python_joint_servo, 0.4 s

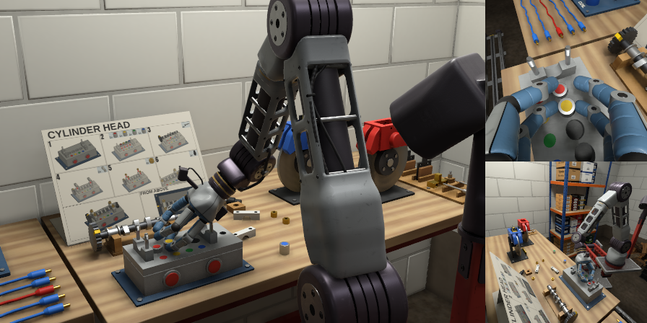R joints 77 18 129 70 53 -47, 599 -383 97, 76 6 -65, 9 -100 1, 18, tips 18 -17 146, 18 17 147, -18 18 147, -18 -18 147. Torso joints 277. Base. Camera 550 650 591, -11 -95 -30, -99 12 -1
arm.servo_j([1.345, 0.307, 2.243, 1.229, 0.929, -0.819])
arm.gripper.move(0.018)
arm.move_thumb(0.018, -0.017, 0.146)
arm.move_index(0.018, 0.017, 0.147)
arm.move_middle(-0.018, 0.018, 0.147)
arm.move_ring(-0.018, -0.018, 0.147)
torso.move(0.277)
base.move(0.000, 0.000, 0.000)

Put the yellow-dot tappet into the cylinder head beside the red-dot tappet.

arm.servo_j([1.345, 0.307, 2.244, 1.229, 0.928, -0.819])
arm.gripper.move(0.029)
arm.move_thumb(0.018, -0.023, 0.146)
arm.move_index(0.018, 0.023, 0.147)
arm.move_middle(-0.018, 0.016, 0.145)
arm.move_ring(-0.018, -0.017, 0.145)
